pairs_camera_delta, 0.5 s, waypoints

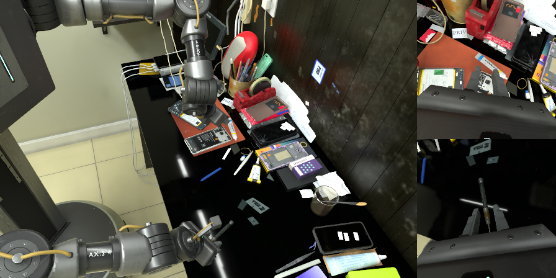R 10 279 903, 40 20 89, 71 54 -45, 30. L 50 -72 1146, 44 20 87, 65 60 -47, 26. Camera 879, 4 -66 -75

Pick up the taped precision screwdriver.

R: position x=+0 y=+0 z=+0 rotation rx=+0.0 ry=+0.2 rz=+0.2 grip=-6 | L: position x=+0 y=+0 z=+0
